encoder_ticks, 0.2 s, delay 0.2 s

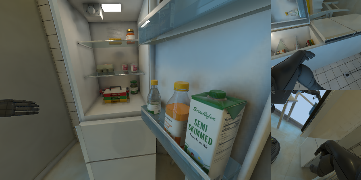R joints 108 72 -92 97 138 -71 -64, 451 -271 942, 2 23 -97, 10 97 23, 20, tips 15 23 124, 15 71 125, 6 43 74, -10 40 66, -22 39 59. L joints 85 105 -52 66 131 -69 -120, 385 725 1088, 74 43 -52, -49 87 3, 96, tips 15 17 120, 21 -110 122, 4 -111 123, -13 -111 119, -28 -109 99. Torso joints 187. Base. Head 19 9. Camera 164 31 1315, 90 32 -30, 32 -95 -5
3273,2871,1002,3156,3616,1240,1318,20,15,23,124,15,71,125,6,43,74,-10,40,66,-22,39,59,3017,3237,1455,2798,3539,1261,679,96,15,17,120,21,-110,122,4,-111,123,-13,-111,119,-28,-109,99,187,0,0,2048,2263,2146

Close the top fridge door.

3273,2836,1028,3128,3666,1207,1286,20,15,22,124,15,71,125,6,43,74,-10,40,66,-21,39,59,3017,3237,1454,2799,3539,1261,679,96,15,17,120,21,-110,122,4,-111,122,-13,-111,119,-28,-110,99,187,0,0,2048,2263,2146
